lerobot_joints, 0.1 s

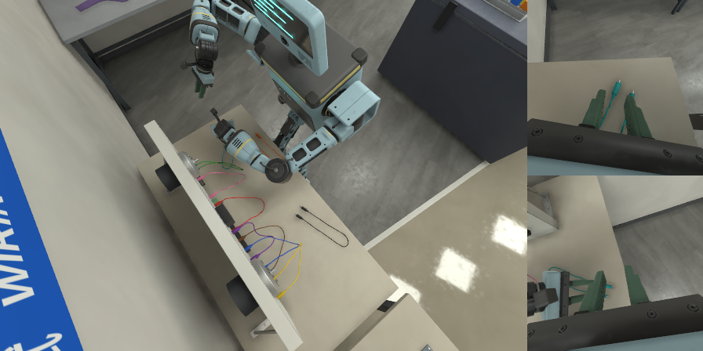R joints 145 72 -113 140 79 -81 73, 407 -302 253, 42 -5 -90, -9 -100 1, 30. L joints 89 1 -86 85 86 -55 -32, 382 -199 84, -20 -61 -77, -95 32 0, 30. Torso joints 445. Base. Camera 624 494 1133, -22 -30 -93, -80 60 -1
{"right_j1.pos": 145.5, "right_j2.pos": 72.1, "right_j3.pos": -113.0, "right_j4.pos": 139.9, "right_j5.pos": 79.0, "right_j6.pos": -80.8, "right_j7.pos": 72.9, "right_grip.pos": 27, "left_j1.pos": 88.7, "left_j2.pos": 1.2, "left_j3.pos": -86.5, "left_j4.pos": 84.8, "left_j5.pos": 86.1, "left_j6.pos": -55.3, "left_j7.pos": -31.7, "left_grip.pos": 27, "t1.pos": 445.4, "forward.pos": 0.0, "left.pos": 0.0, "turn_left.pos": 0.0}

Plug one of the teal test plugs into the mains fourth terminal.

{"right_j1.pos": 145.5, "right_j2.pos": 72.1, "right_j3.pos": -113.0, "right_j4.pos": 139.9, "right_j5.pos": 79.0, "right_j6.pos": -80.8, "right_j7.pos": 72.8, "right_grip.pos": 27, "left_j1.pos": 86.6, "left_j2.pos": -0.3, "left_j3.pos": -85.5, "left_j4.pos": 81.5, "left_j5.pos": 89.0, "left_j6.pos": -55.0, "left_j7.pos": -38.6, "left_grip.pos": 27, "t1.pos": 445.4, "forward.pos": -0.1, "left.pos": 0.0, "turn_left.pos": 0.0}
